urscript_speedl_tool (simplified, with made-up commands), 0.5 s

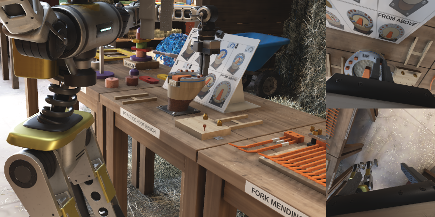R -7 69 674, 0 100 0, -24 0 -97, 110. L 160 307 1471, 0 100 0, 53 0 -84, 7. Base. Camera 452, 1 29 96, 100 -4 0

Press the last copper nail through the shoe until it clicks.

right: speedl(in_tool([0.000, 0.000, 0.000, 0.00, 0.00, 0.00]), a=5)
right: rq_move(0)
left: speedl(in_tool([0.000, 0.000, 0.000, 0.00, 0.00, 0.00]), a=5)
left: rq_move(204)
set_base([0.000, 0.000, 0.000])
